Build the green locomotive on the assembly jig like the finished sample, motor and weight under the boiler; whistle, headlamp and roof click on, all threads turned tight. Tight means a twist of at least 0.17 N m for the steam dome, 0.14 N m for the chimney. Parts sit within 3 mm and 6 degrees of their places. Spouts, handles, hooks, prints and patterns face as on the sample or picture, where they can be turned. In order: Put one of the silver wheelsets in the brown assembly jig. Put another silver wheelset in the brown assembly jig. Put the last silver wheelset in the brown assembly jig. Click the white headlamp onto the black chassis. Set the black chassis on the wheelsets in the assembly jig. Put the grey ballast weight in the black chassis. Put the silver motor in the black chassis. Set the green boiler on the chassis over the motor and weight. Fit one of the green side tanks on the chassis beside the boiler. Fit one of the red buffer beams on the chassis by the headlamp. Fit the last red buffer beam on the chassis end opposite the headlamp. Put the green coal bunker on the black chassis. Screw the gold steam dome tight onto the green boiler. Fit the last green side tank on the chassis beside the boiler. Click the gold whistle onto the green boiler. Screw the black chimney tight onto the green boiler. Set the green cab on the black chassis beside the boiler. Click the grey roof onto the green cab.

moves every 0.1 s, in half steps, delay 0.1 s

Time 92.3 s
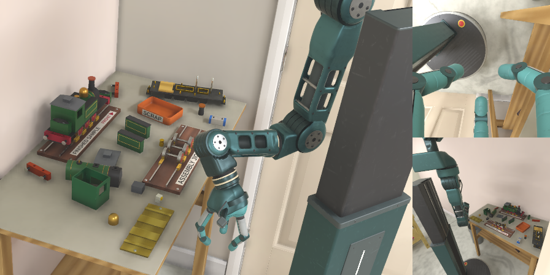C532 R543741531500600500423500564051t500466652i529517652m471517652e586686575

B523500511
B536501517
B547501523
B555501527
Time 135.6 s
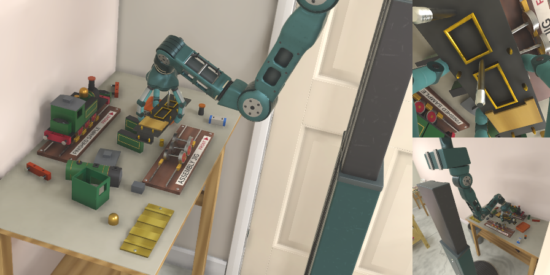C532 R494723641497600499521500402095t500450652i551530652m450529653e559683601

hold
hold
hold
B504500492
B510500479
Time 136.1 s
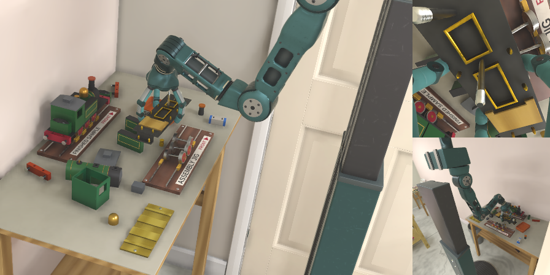C532 R494723641497600499521500402095t500450652i551530652m450529653e559683601

B517499462
R497500503499500498500 B523499448
R497500505 B529498437
B533498430
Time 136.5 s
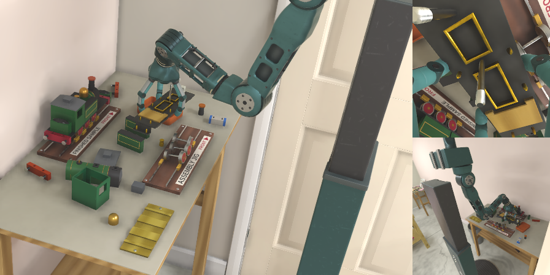C532 R494723658497600500508500400095t500450652i551530652m450529653e552683610

B534498426
B534498425
B533498427
B530498433
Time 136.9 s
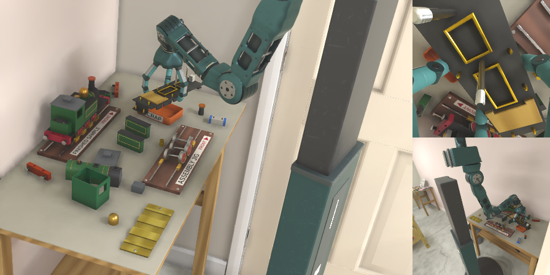C532 R498723684497600500486500401095t500450652i551530652m450529653e545683624

B526498443
B520499456
B514499471
B507500486
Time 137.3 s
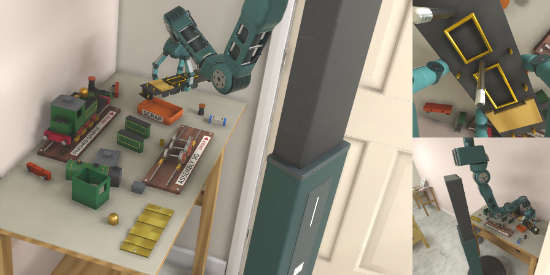C532 R503723700497600500473499404095t500450652i551530652m450529653e542683634

R501494494
hold
hold
hold
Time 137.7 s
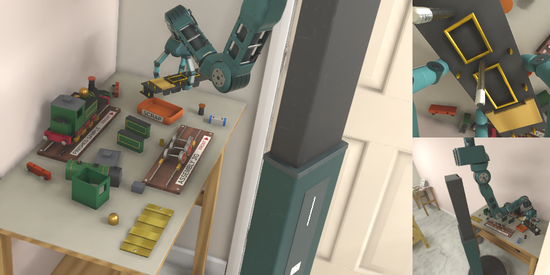C532 R503723700497600500472500404095t500450652i551530652m450529653e541683635

R500498500
hold
hold
hold
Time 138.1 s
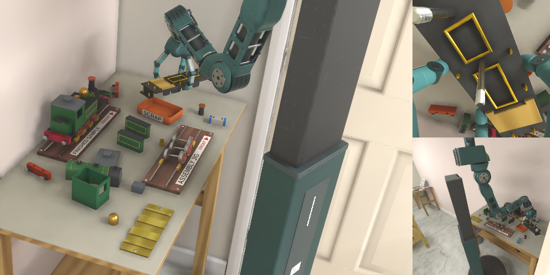C532 R503723700497600500472500404095t500450652i551530652m450529653e542683635

R505500506498508501500
R508504516497516500500
R511508530494524499500
R513514538493532501500
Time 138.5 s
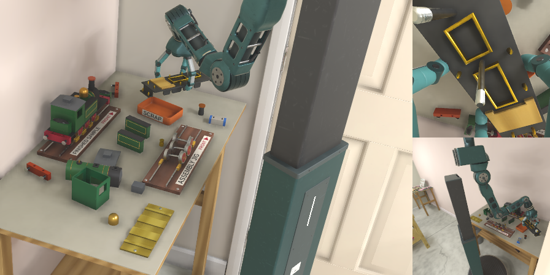C532 R505724703497600499463498407095t500450652i551530652m450529653e540682638

R517518549493544504500
R522522555493552504500
R524524558494554505500
R526526556495554504500
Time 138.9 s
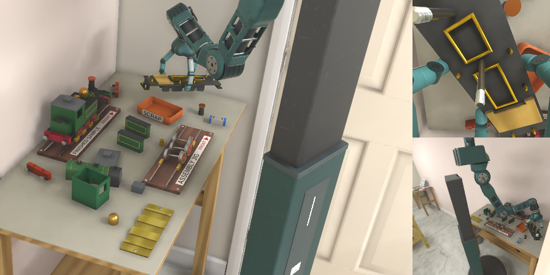C532 R509729714493600495434492426095t500450652i551530652m450529653e537677648

R522528549500548500500
R519530542506540495500
R514530533508528491500
R511528522511520488500
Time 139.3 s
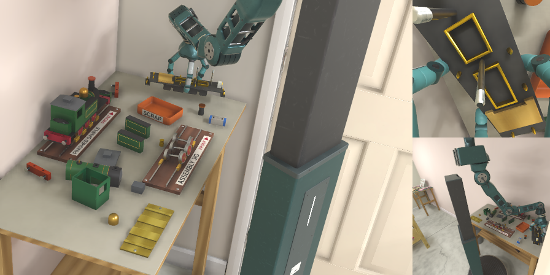C532 R513737724495600500414496449095t500450652i551530652m451529653e534672657

R506522513510510490500
R504518505505504493500
hold
R502502499
